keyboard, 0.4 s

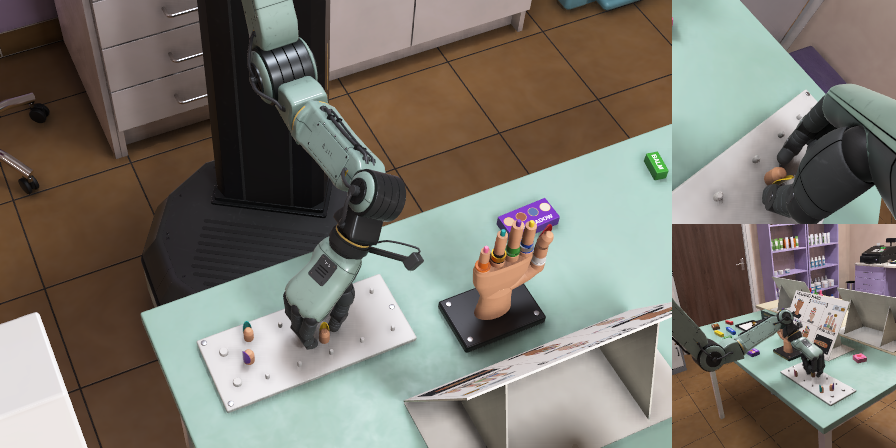R 1 1529 954, 0 100 0, -75 0 -67, 14, tips 20 33 149, 21 80 150, 8 53 86, -13 48 79. Base. Camera 1562, 1 79 61, 100 -1 0

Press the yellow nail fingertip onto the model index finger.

> r28 k3 q4 l3 x1 middle 0 0 2 ring 0 0 1
